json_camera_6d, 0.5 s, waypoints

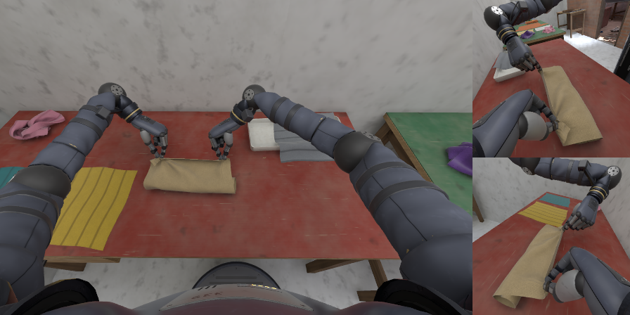R -52 -5 653, 0 87 48, -100 -3 5, 0, tips 15 37 124, 17 49 125, 6 45 63, -10 43 56, -22 41 51. L -269 -10 658, -1 88 48, -100 1 -4, 0, tips 15 -43 124, 16 -57 125, 7 -45 63, -10 -43 56, -22 -41 51. Base. Head 0 54. Camera 1408, 0 -58 -81
{"right": {"position": [-0.052, -0.005, 0.653], "rotation": [-0.061, 0.484, -0.873, -0.998, -0.034, 0.051], "gripper": 0.000, "thumb": [0.015, 0.037, 0.124], "index": [0.017, 0.049, 0.125], "middle": [0.006, 0.045, 0.063], "ring": [-0.010, 0.043, 0.056], "little": [-0.022, 0.041, 0.051]}, "left": {"position": [-0.269, -0.010, 0.658], "rotation": [0.038, 0.478, -0.878, -0.999, 0.011, -0.038], "gripper": 0.000, "thumb": [0.015, -0.043, 0.124], "index": [0.016, -0.057, 0.125], "middle": [0.007, -0.045, 0.063], "ring": [-0.010, -0.043, 0.056], "little": [-0.022, -0.041, 0.051]}, "base": [0.000, 0.000, 0.000], "head": [0.001, 0.948]}

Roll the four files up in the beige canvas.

{"right": {"position": [-0.051, -0.001, 0.677], "rotation": [-0.061, 0.427, -0.902, -0.998, -0.030, 0.053], "gripper": 0.000, "thumb": [0.020, 0.075, 0.104], "index": [0.025, 0.014, 0.102], "middle": [0.007, 0.045, 0.063], "ring": [-0.010, 0.043, 0.056], "little": [-0.021, 0.041, 0.051]}, "left": {"position": [-0.269, -0.007, 0.682], "rotation": [0.038, 0.429, -0.903, -0.999, 0.011, -0.037], "gripper": 0.001, "thumb": [0.021, -0.079, 0.103], "index": [0.024, -0.022, 0.105], "middle": [0.007, -0.045, 0.063], "ring": [-0.010, -0.043, 0.056], "little": [-0.021, -0.041, 0.051]}, "base": [0.000, 0.000, 0.000], "head": [-0.001, 0.948]}
